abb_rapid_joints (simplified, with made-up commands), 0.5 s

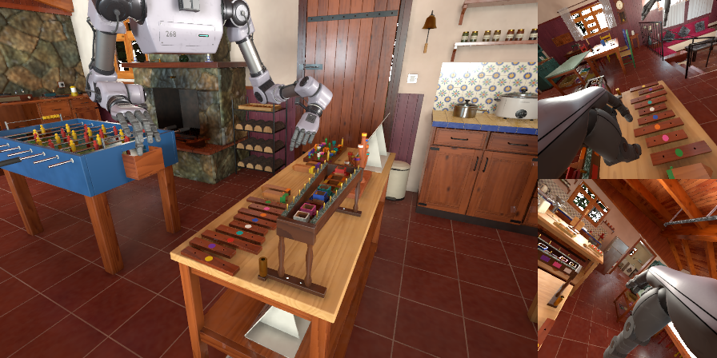R joints -43 6 139 0 -29 0, 330 -279 370, 50 -3 -87, 87 9 49, 96, tips 15 -12 123, 26 105 124, 5 106 125, -16 106 122, -40 102 103. L joints -6 27 111 66 -86 -39, 360 263 270, -24 -17 -96, -54 84 -1, 24, tips 15 -19 125, 23 -73 125, 5 -44 75, -11 -40 66, -27 -37 59. Torso joints 711. Base. Camera 1111 -508 574, -71 60 -38, 65 76 -1
T_ROB_R: MoveAbsJ [-42.7,5.6,138.9,0.0,-29.5,-0.1], v10, fine, tool0;
T_ROB_R: g_MoveTo 96.0;
T_ROB_R: Set_thumb [15.0,-12.1,123.1];
T_ROB_R: Set_index [25.9,105.4,124.4];
T_ROB_R: Set_middle [5.0,106.3,125.3];
T_ROB_R: Set_ring [-16.1,106.2,121.7];
T_ROB_R: Set_little [-39.7,102.0,103.2];
T_ROB_L: MoveAbsJ [-5.6,27.4,110.5,65.7,-86.3,-38.9], v10, fine, tool0;
T_ROB_L: g_MoveTo 24.0;
T_ROB_L: Set_thumb [15.1,-19.4,124.6];
T_ROB_L: Set_index [22.8,-73.2,125.5];
T_ROB_L: Set_middle [5.0,-43.6,74.8];
T_ROB_L: Set_ring [-11.3,-39.9,65.8];
T_ROB_L: Set_little [-27.0,-37.4,59.0];
Set_torso [711.3];
Set_base [0.0,0.0,0.0];

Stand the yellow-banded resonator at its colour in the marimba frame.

T_ROB_R: MoveAbsJ [-42.9,5.9,138.9,-0.3,-29.2,0.4], v500, fine, tool0;
T_ROB_R: Set_thumb [15.0,-12.0,123.1];
T_ROB_R: Set_ring [-16.1,106.2,121.8];
T_ROB_L: MoveAbsJ [-5.7,27.2,110.5,65.6,-86.3,-38.9], v500, fine, tool0;
T_ROB_L: Set_thumb [15.1,-19.8,124.5];
T_ROB_L: Set_index [23.3,-73.2,125.5];
T_ROB_L: Set_middle [5.0,-43.6,75.1];
T_ROB_L: Set_ring [-11.4,-39.9,65.4];
T_ROB_L: Set_little [-27.4,-37.7,58.4];
Set_base [5.1,144.6,11.6];
